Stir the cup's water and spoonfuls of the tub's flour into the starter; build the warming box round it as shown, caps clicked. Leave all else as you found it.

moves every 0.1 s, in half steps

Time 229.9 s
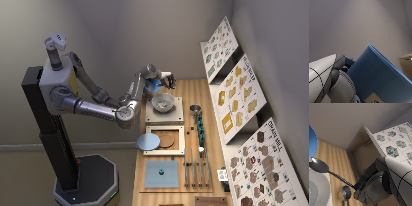C539 R507785648529595495570482569002t517542634i525560635m506560634r488557632e441766555 L463815696574540554512571431104t508514630i525378628m507379630r489382629e369842707

R487506515498502497500t494518493 Lt492473502
R476514531494502492500t494518493 Lt492473502
R466520547490502487500t494518493 Lt492473502
R459526558488502484500t494518493 Lt492473502
R457530562486502483500t494518493 Lt492473502
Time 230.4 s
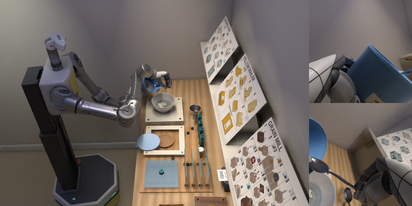C539 R501790657537592488570481569002t517542634i525560635m506560634r488557632e442770563 L463815696574540554512571431104t508514630i525378628m507379630r489382629e369842707

R457530562486502483500t494518493 Lt492473502
R461526554489502486500t494518493 Lt492473502
R468522543491502489500t494518493e501512547 Lt492473502
R475520532495502494500t494518493e500508533 Lt492473502
R480520526499500496500t494518493 Lt492473502
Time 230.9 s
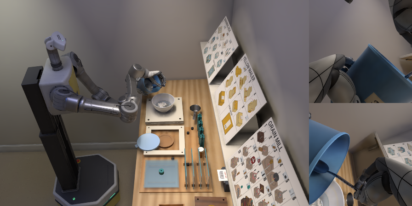C539 R492797670547586479569479569002t517542634i525560635m506560634r488557632e442774577 L463815696574541554512571431104t508514630i525378628m507379630r489382629e369842707

R482520522500500497500t494518493 Lt492473502
R480520520t494518493 Lt492473502
R482518522t494519493 Lt492473502
R482520522499502498500t494519493 Lt492473502
R482520522t494518493 Lt492473502
